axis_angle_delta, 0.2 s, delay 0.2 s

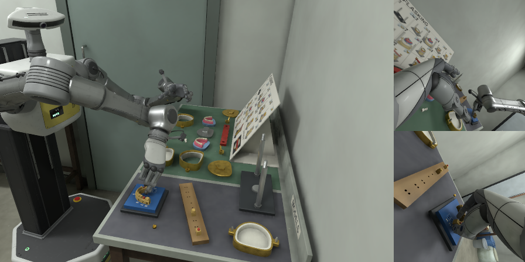R 643 -277 44, -30 -27 -92, 43 -89 12, 10, tips 16 32 133, 17 67 135, 7 49 68, -11 47 60. L 570 163 193, 3 -100 -2, -99 -2 -17, 104, tips 9 10 133, 25 -112 135, 7 -113 135, -11 -113 131. Camera 952 -893 587, -22 87 -45, 96 27 4

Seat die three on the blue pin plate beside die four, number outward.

right position: 1.2 -0.6 2.5; rotation: 0.08 0.07 0.99 3.5; gripper: 2.4; thumb: -0.2 -1.0 0.1; index: -0.1 0.7 0.0; middle: 0.0 -0.1 0.7; ring: 0.1 -0.3 0.9
left position: 0.0 0.0 0.0; rotation: 0.66 -0.75 0.04 0.1
